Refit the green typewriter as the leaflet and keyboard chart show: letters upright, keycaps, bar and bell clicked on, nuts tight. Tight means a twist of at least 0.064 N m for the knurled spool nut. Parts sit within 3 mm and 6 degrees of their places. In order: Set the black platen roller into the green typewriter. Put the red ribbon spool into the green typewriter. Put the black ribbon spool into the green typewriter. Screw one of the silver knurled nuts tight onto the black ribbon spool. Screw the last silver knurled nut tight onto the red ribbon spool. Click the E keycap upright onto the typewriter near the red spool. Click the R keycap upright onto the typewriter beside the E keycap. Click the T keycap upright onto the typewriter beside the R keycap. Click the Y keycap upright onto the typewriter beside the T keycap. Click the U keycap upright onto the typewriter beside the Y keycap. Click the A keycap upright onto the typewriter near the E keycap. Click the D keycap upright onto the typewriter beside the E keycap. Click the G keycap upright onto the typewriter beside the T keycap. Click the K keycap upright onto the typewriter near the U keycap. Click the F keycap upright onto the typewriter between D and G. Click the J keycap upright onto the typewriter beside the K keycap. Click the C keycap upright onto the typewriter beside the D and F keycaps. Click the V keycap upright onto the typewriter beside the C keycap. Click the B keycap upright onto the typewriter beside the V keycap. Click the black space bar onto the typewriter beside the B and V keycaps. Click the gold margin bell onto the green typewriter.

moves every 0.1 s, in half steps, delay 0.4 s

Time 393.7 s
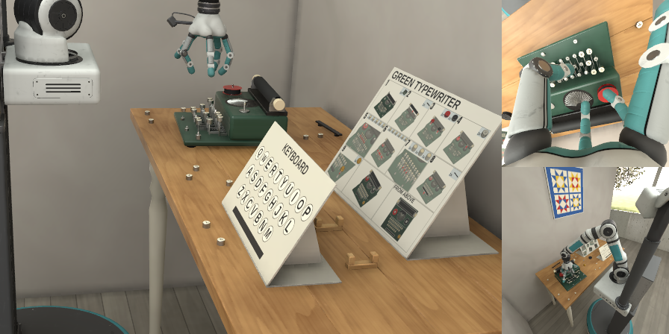C519 R476604748500600500589500546065t500459646i613464629m524533647r476533647l389464631e419480692

hold
hold
R509482479500502500500t500499501m501501500
R519470457500504500500t500495501m503504500r497503500
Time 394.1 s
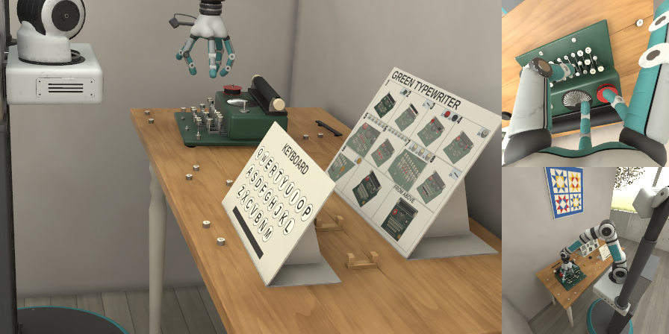C519 R477605749500600500589500546065t500459646i613464629m524533647r476533647l389464631e419480692

R536476426500512500500t500492500m505507500r495506500
R549494401500522500500t500491500m506507500r495507500
R556508387500530500500
R558516384500534500500r498503500
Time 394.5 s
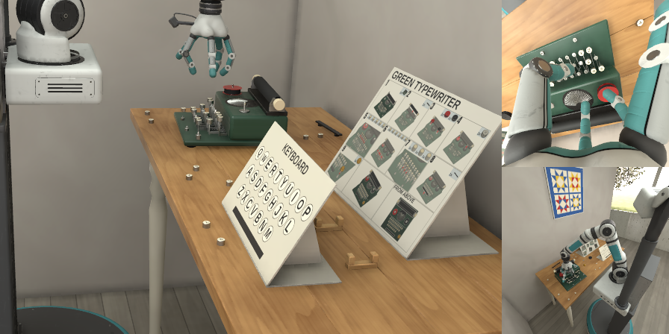C519 R478604748500600500589500546066t500459646i613464629m524533647r476533647l389464631e419480691

R558522384499536498500
R558524384497536499500m500501500
R558526384497536499500
R558526384499536498500
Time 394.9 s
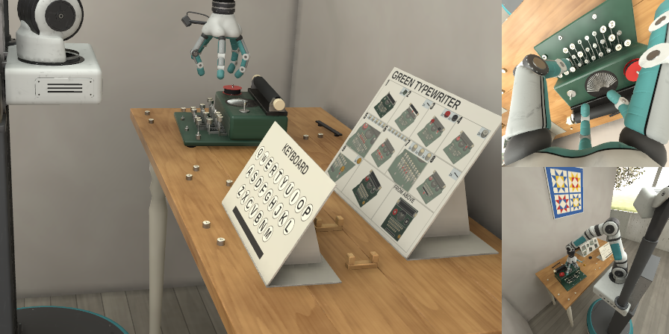C519 R488602728500600501595500532083t500450647i613464629m529540647r471540647l389464631e419478683

R558526384499536498500
R557526383497536499500
R559526384497538499500
R558528384499538498500
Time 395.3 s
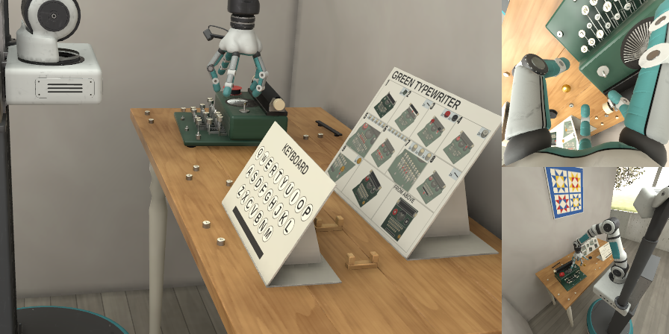C519 R500607704499600500600501506085t500449647i613464629m530541647r470541647l389464631e426480678

R558530384499536498500
R558532386497536499500
R557538389497536499500
R554544392499534498500
